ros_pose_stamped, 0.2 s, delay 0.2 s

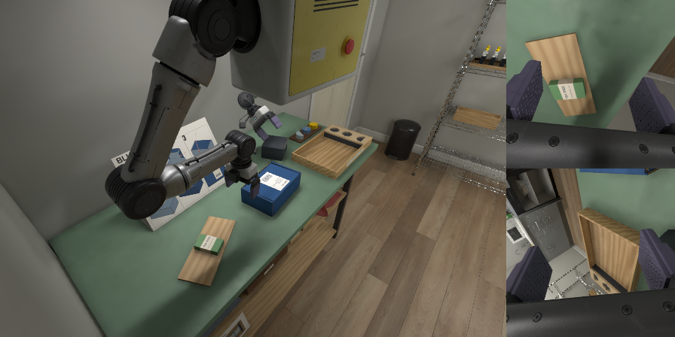R 278 -200 207, -75 -17 -64, 63 14 -77, 94. L 99 118 180, 0 0 -100, -97 -22 0, 94. Base. Camera -437 538 768, 60 -53 -60, -67 -74 -1
right_pose: {position: {x: 0.2779, y: -0.1998, z: 0.2066}, orientation: {x: -0.567, y: -0.707, z: 0.331, w: 0.263}}
right_gripper: {position: 0.0940}
left_pose: {position: {x: 0.0991, y: 0.1183, z: 0.1796}, orientation: {x: 0.782, y: -0.624, z: 0.001, w: 0.000}}
left_gripper: {position: 0.0937}
base: {forward: 0.0000, left: 0.0000, turn_left: 0.000}

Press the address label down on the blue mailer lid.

finished: true
